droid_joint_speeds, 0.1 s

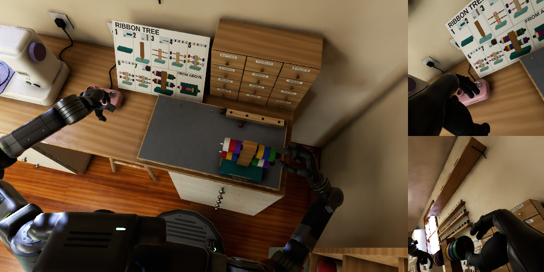R joints 5 29 22 74 142 -84 -42, 400 -347 208, 10 99 3, 69 -9 72, 30, tips 15 25 124, 24 69 125, 6 69 125, -10 40 64, -21 39 59. L joints 60 66 -60 117 48 -77 61, 475 317 187, 0 0 -100, -98 -21 0, 58, tips 15 -10 124, 24 -83 125, 6 -83 126, -10 -40 66, -21 -39 59. Torso joints 319. Base. Camera 77 -132 1059, 38 7 -92, 18 -98 0

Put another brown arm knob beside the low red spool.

[0.01, 0.02, 0.01, -0.04, 0.00, -0.03, 0.00, 0.69, 0.000, 0.000, 0.000, 0.000, 0.000, 0.000, 0.000, 0.000, 0.000, 0.000, 0.000, 0.000, 0.000, 0.000, 0.000, 0.00, 0.00, 0.00, 0.00, 0.00, 0.00, 0.00, 0.40, 0.000, 0.000, 0.000, 0.000, 0.000, 0.000, 0.000, 0.000, 0.000, 0.000, 0.000, 0.000, 0.000, 0.000, 0.000, 0.000, 0.000, 0.000, 0.00]
